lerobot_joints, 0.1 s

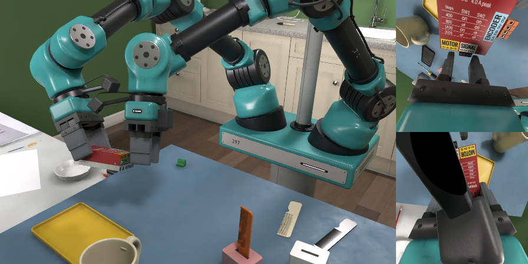R joints -9 51 57 17 64 -117, 789 -106 130, 11 59 -80, 85 36 38, 66. L joints -29 50 81 -47 56 -12, 743 -6 129, 33 20 -92, -85 -35 -39, 32. Camera 1186 463 478, -72 -55 -42, -61 79 1
{"right_j1.pos": -9.1, "right_j2.pos": 51.1, "right_j3.pos": 57.3, "right_j4.pos": 16.9, "right_j5.pos": 63.7, "right_j6.pos": -117.2, "right_grip.pos": 70, "left_j1.pos": -28.5, "left_j2.pos": 50.1, "left_j3.pos": 80.8, "left_j4.pos": -46.7, "left_j5.pos": 55.9, "left_j6.pos": -12.3, "left_grip.pos": 34}

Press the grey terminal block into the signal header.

{"right_j1.pos": -9.1, "right_j2.pos": 51.1, "right_j3.pos": 57.3, "right_j4.pos": 17.1, "right_j5.pos": 63.8, "right_j6.pos": -117.2, "right_grip.pos": 59, "left_j1.pos": -29.0, "left_j2.pos": 50.9, "left_j3.pos": 79.4, "left_j4.pos": -46.2, "left_j5.pos": 56.8, "left_j6.pos": -12.6, "left_grip.pos": 34}
